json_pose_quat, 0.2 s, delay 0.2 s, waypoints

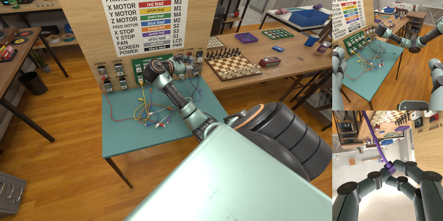R 471 -557 348, -1 -97 -25, 99 -4 10, 0, tips 0 -5 142, 12 16 148, -12 2 141. L 423 135 556, 0 -96 -28, -100 0 0, 126, tips 0 75 145, 12 -74 147, -12 -74 147. Base. Camera 98 -44 748, 46 -43 -78, -68 -73 0
{"right": {"position": [0.471, -0.557, 0.348], "rotation": [0.454, 0.591, 0.525, -0.411], "gripper": 0.000, "thumb": [0.000, -0.005, 0.142], "index": [0.012, 0.016, 0.148], "middle": [-0.012, 0.002, 0.141]}, "left": {"position": [0.423, 0.135, 0.556], "rotation": [0.422, 0.566, -0.567, 0.424], "gripper": 0.126, "thumb": [0.000, 0.075, 0.145], "index": [0.012, -0.074, 0.147], "middle": [-0.012, -0.074, 0.147]}, "base": [0.000, 0.000, 0.000]}

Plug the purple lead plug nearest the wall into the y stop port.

{"right": {"position": [0.480, -0.563, 0.341], "rotation": [0.451, 0.591, 0.528, -0.411], "thumb": [0.000, 0.016, 0.130], "index": [0.012, -0.015, 0.132], "middle": [-0.012, -0.002, 0.140]}, "left": {"position": [0.433, 0.128, 0.553], "rotation": [0.422, 0.569, -0.567, 0.420]}, "base": [0.081, -0.055, -0.092]}
